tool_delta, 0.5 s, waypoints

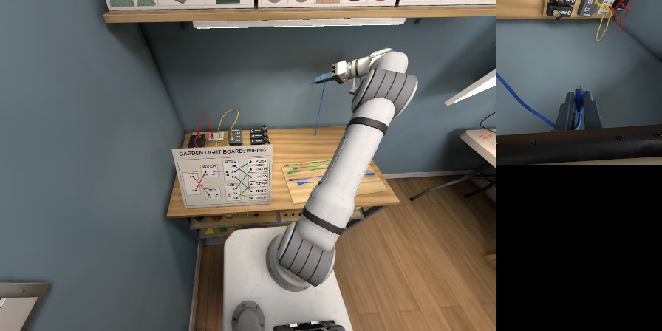R 321 378 764, -74 52 43, -67 -56 -48, 11. Base. Camera 772, 0 80 59, 100 0 0

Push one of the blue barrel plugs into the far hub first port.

R499486471499499503489 B500500500
